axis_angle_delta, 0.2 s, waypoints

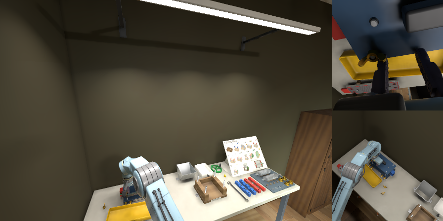R 686 218 96, 0 0 -100, 1 -100 0, 38. Base. Camera 29 158 773, 94 -27 -21, -28 -96 0

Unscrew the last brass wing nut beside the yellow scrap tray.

position: 2.1 0.2 0.0; rotation: -0.59 0.09 -0.80 0.3
base: 0.0 0.0 0.0
